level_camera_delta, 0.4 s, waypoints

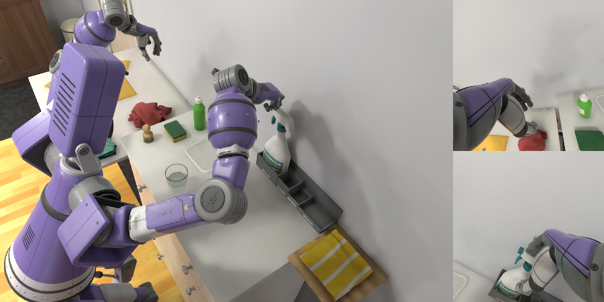R 126 651 760, 11 98 16, 85 -17 50, 64, tips 15 7 125, 23 86 126, 6 86 126, -10 40 66. L -263 685 1110, 7 100 -5, -52 0 -85, 32, tips 15 -23 124, 23 -70 126, 6 -70 125, -10 -40 66. Base. Camera 1955, 2 74 67, 100 -2 0

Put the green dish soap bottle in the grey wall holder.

R414590609532507524520t500490500i500510500m500509500r500499500 L500500500t500501500i500500500m500500500r500500500
